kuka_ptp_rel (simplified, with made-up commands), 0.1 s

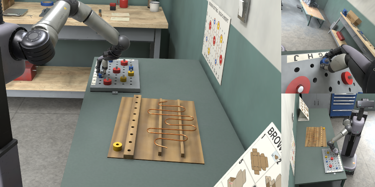R joints 115 -11 -42 91 -95 81 53, 480 -205 39, -18 10 -98, 47 88 0, 14, tips 12 23 105, 20 49 106, 5 51 105, -8 36 47. Torso joints 774. Base. Camera -938 -889 689, 86 29 -43, 34 -94 4

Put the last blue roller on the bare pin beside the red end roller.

PTP_REL {A1 -0.07, A2 0.05, A3 0.01, A4 0.01, A5 0.02, A6 -0.03, A7 -0.09}
GRIP(13.8)
SET_thumb({thumb_x -0.1, thumb_y -4.5, thumb_z 0.5})
SET_index({index_x 0.5, index_y 2.6, index_z 0.5})
SET_middle({middle_x 0.0, middle_y 1.6, middle_z 0.4})
